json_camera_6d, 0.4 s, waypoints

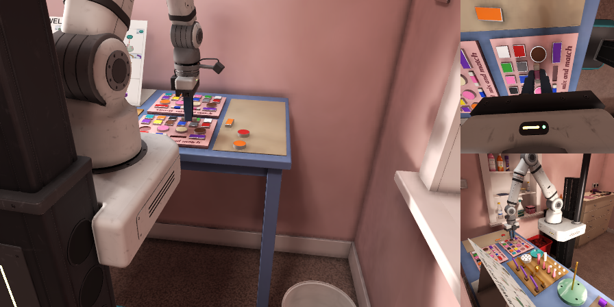R -119 -110 1035, -2 89 46, -8 46 -88, 11. Base. Camera 1229, 2 -88 -47
{"arm": {"position": [-0.119, -0.110, 1.035], "rotation": [0.996, 0.061, -0.063, -0.084, 0.461, -0.883], "gripper": 0.011}, "base": [0.000, 0.000, 0.000]}

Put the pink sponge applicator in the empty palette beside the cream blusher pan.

{"arm": {"position": [-0.149, -0.083, 1.002], "rotation": [0.992, 0.080, -0.093, -0.119, 0.457, -0.882], "gripper": 0.009}, "base": [0.000, 0.000, 0.000]}
